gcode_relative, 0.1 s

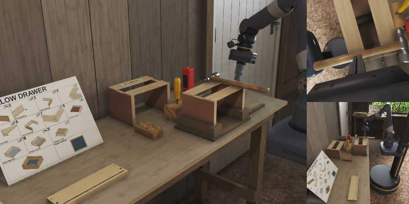R 421 -58 205, 1 31 -95, 100 0 1, 2. Base. Camera -401 1343 714, 65 -67 -36, -73 -68 -3

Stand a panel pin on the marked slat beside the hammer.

G91 G1 X-0.3 Y0.2 Z-0.4 A0.0 B0.0 C0.0 S12.0
